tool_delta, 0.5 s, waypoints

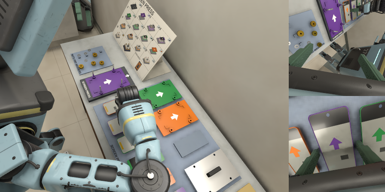R 0 763 361, 0 100 0, 47 0 -88, 88. L -226 561 776, 16 66 -73, -13 -72 -68, 110. Base. Camera 1631, 9 83 55, 99 -10 0

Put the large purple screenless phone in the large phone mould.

R500500500500500500494 L500500500 B500500500
